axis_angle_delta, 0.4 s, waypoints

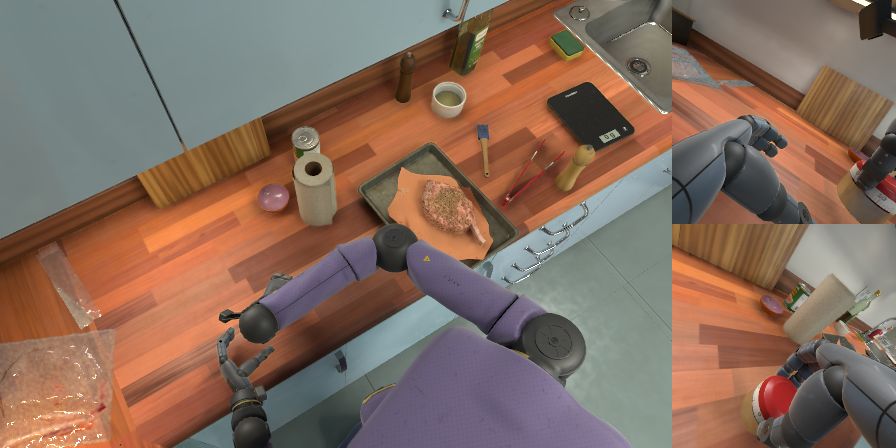R 539 -65 87, 0 -1 -100, 41 -91 1, 47, tips 17 9 106, 26 71 107, 7 71 107. L 537 40 42, 31 -89 -34, -95 -32 0, 80, tips 17 9 105, 26 -87 107, 7 -87 107. Camera 194 123 1199, 30 -33 -89, -76 -65 -1

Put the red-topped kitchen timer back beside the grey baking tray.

right position: -3.5 -9.2 1.2; rotation: 0.00 0.07 1.00 11.7; gripper: 3.2; thumb: 0.0 2.4 -0.4; index: 0.0 -1.8 -0.4; middle: 0.0 -1.1 -0.2
left position: -1.4 3.7 3.7; rotation: 0.19 -0.59 -0.79 0.1; gripper: 8.0; thumb: 0.0 -0.1 0.0; index: 0.0 -0.1 0.0; middle: 0.0 -0.1 0.0
